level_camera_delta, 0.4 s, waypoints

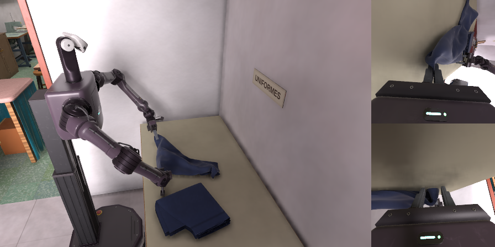R -164 1018 1093, -15 57 81, -98 -1 -18, 40. L -223 993 1441, 34 59 -74, 14 -80 -58, 3. Base. Camera 1033, -1 52 86, 100 1 0

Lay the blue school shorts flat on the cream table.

R498499512499500499501 L500500500500500500497 B500500500
